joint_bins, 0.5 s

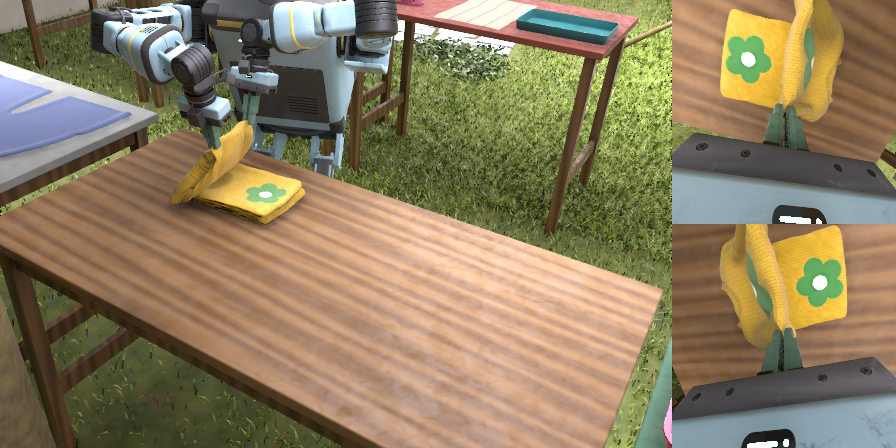R joints 130 17 -96 83 -66 91 -99, 500 -44 183, -23 6 -97, 27 96 0, 3. L joints 145 13 -100 128 -89 74 99, 357 -4 185, 28 -8 -96, -27 -96 0, 5. Torso joints 379. Base. Camera 1840 501 881, -83 -15 -54, -20 98 3

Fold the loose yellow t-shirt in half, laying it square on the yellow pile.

118 110 124 113 118 119 129 0 119 143 111 144 100 123 134 0 128 128 128 128
